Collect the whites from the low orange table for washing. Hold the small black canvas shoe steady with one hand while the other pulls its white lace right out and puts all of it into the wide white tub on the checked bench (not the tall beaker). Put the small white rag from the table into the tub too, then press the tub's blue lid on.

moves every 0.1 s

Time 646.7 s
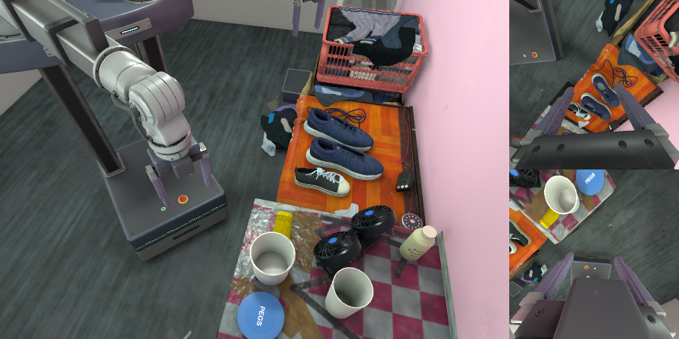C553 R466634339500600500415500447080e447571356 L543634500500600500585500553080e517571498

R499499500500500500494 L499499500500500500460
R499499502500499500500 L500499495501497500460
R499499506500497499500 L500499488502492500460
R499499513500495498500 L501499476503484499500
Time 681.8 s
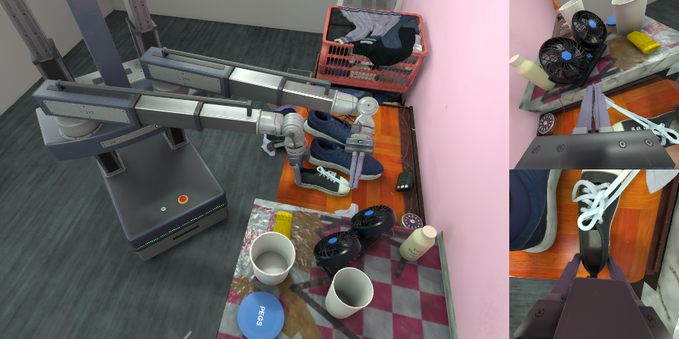C553 R540723413520598495475500403051e503661421 L574694383481552417411526537002e563661443

L502497499499499499500
L500498500
hold
hold
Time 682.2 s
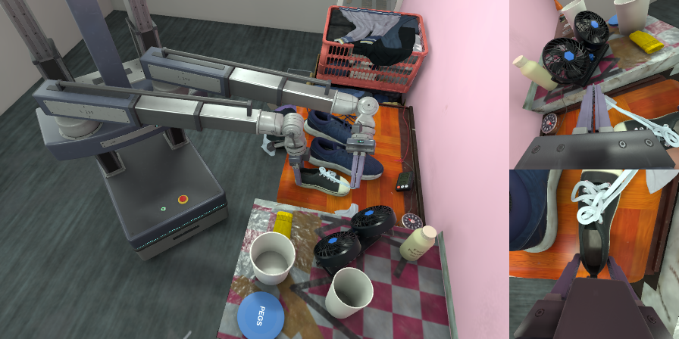C553 R540723413520598495475500403051e503661421 L575693382482551416411527536002e563661443

hold
hold
hold
L502498498499500499500
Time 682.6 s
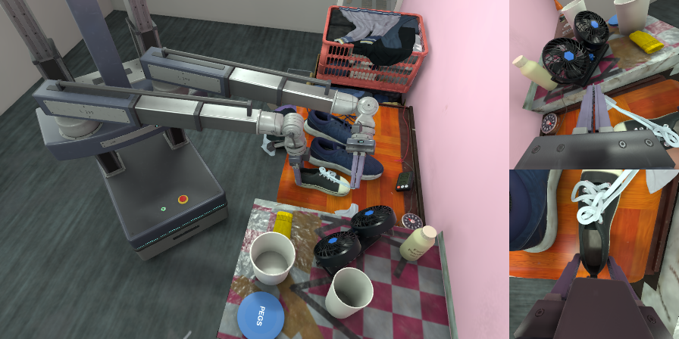C553 R540723413520598495475500403051e503661421 L575693382482551416411527536002e563661443

L506496496498500498500
L511494493497500495500
L515493491496499494500
L518492489495499493500
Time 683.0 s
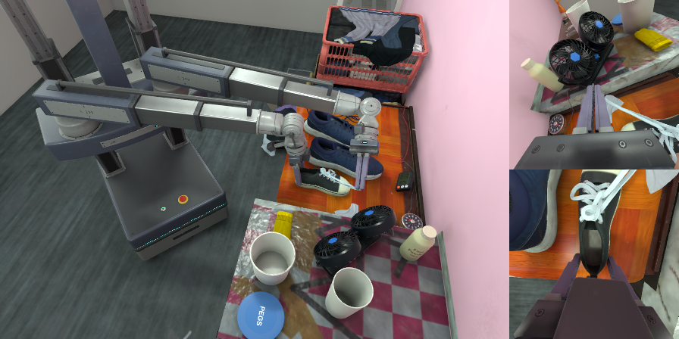C553 R540723413520598495475500403051e503661421 L579692380485549414412533534002e565661442

L518492490495499493500
L514493492496499494500
L509494494497499496500
hold
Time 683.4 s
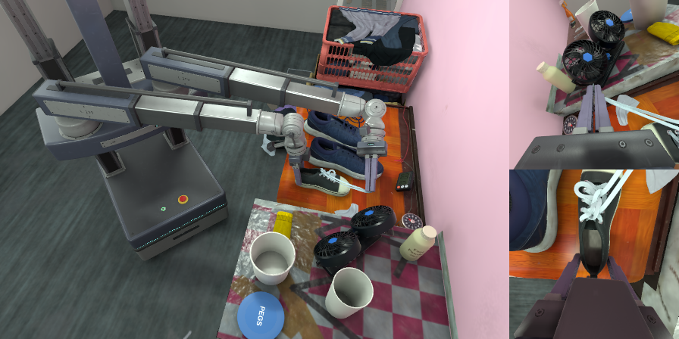C553 R540723413520598495475500403051e503661421 L585690377489546412415541532002e568661440

hold
hold
hold
hold
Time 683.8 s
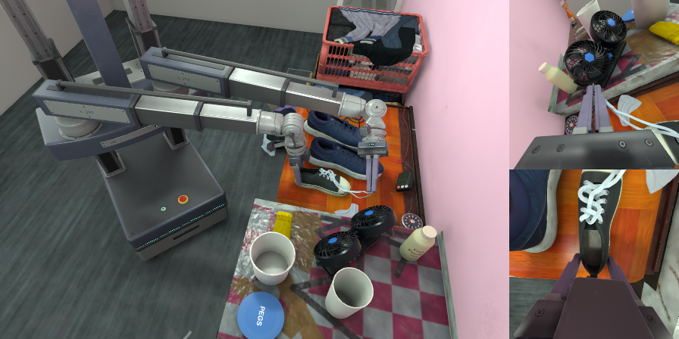C553 R540723413520598495475500403051e503661421 L585690376490545411415542531002e568661440

hold
hold
hold
hold
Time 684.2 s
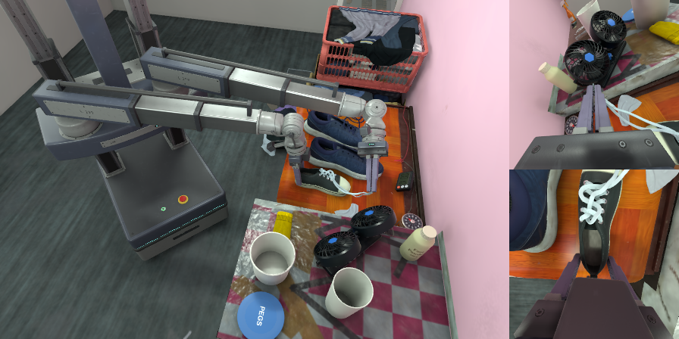C553 R540723413520598495475500403051e503661421 L585690376490545411415542531002e568661440

hold
hold
hold
hold
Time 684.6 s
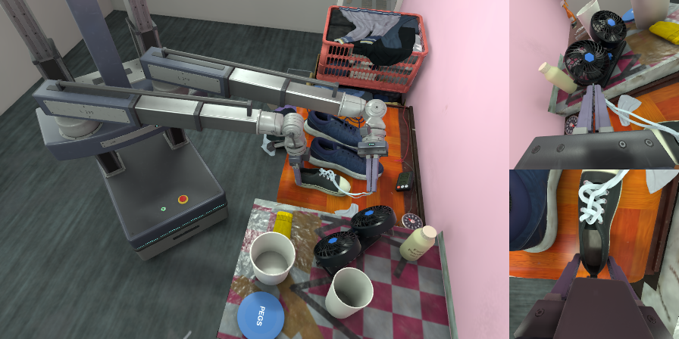C553 R540723413520598495475500403051e503661421 L585690376490545411415542531002e568661440

hold
hold
hold
hold
